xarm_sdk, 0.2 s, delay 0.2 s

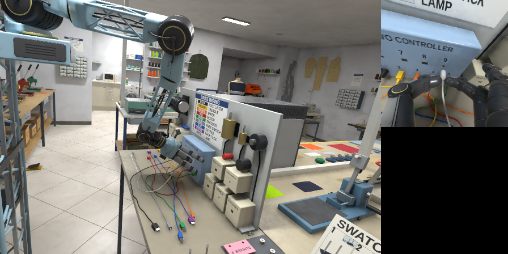R 707 -42 131, 84 -8 -53, 0 -99 16, 4, tips 0 -18 160, 30 95 176, 0 10 161, -30 94 176. Base. Camera 230 -982 565, 43 87 -24, 90 -41 11
arm.set_servo_cartesian([707.4, -42.0, 130.5, 163.6, -56.1, 14.0])
arm.set_gripper_position(24)
arm.move_thumb(0.0, -17.5, 159.8)
arm.move_index(30.3, 95.1, 175.9)
arm.move_middle(0.0, 10.1, 160.5)
arm.move_ring(-30.3, 93.8, 176.0)
base.move(0.0, 0.0, 0.0)

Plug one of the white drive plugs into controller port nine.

arm.set_servo_cartesian([717.7, -41.2, 131.9, 163.5, -56.1, 12.9])
arm.set_gripper_position(0)
arm.move_thumb(0.0, 4.0, 143.3)
arm.move_index(30.3, 94.8, 176.1)
arm.move_middle(0.0, -16.9, 142.6)
arm.move_ring(-30.3, 94.0, 175.9)
